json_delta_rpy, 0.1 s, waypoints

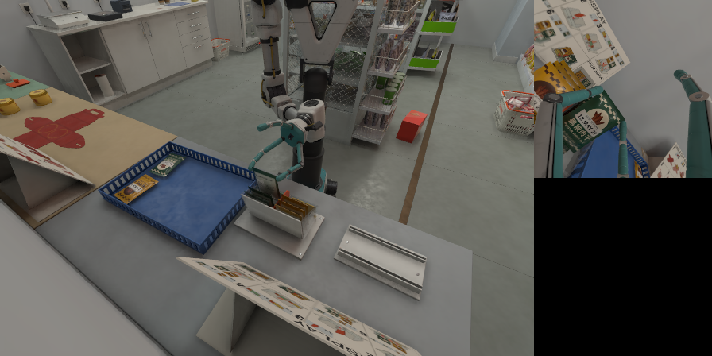R 591 -63 206, 95 -30 -5, -25 -85 47, 126, tips 0 -50 200, 95 55 195, -42 24 201. Base. Camera 1067 83 617, -71 -21 -68, -26 97 -3

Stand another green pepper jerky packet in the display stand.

{"arm": {"position": {"x": 3.0, "y": -2.4, "z": -41.4}, "rotation": {"roll": -0.6, "pitch": -2.2, "yaw": 0.1}, "grip": 0.64, "thumb": {"thumb_x": 0.0, "thumb_y": 10.4, "thumb_z": -0.5}, "middle": {"middle_x": 10.7, "middle_y": -13.3, "middle_z": -1.7}}, "base": {"forward": 0.0, "left": -0.3, "turn_left": 0.0}}
